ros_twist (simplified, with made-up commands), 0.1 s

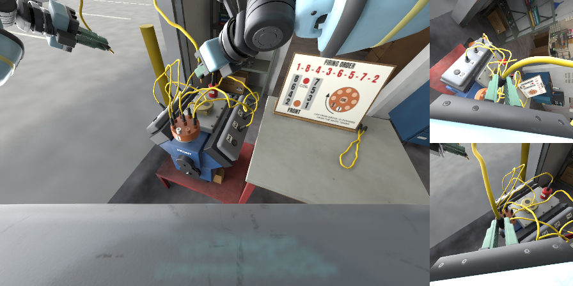R 502 33 1236, 54 54 -64, 71 -71 0, 14. L 681 384 1243, 63 -53 -57, -2 -75 66, 15. Base. Head 0 52. Camera 112 0 1418, 62 0 -79, 0 -100 0

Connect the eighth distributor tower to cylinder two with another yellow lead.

right_twist: {linear: {x: 0.000, y: 0.000, z: 0.000}, angular: {x: 0.00, y: 0.00, z: 0.00}}
right_gripper: {position: 0.000}
left_twist: {linear: {x: 0.000, y: 0.000, z: 0.000}, angular: {x: 0.00, y: 0.00, z: 0.00}}
left_gripper: {position: 0.000}
cmd_vel: {linear: {x: 0.047, y: 0.149}, angular: {z: -0.10}}
head: {pan: 0.00, tilt: 0.00}
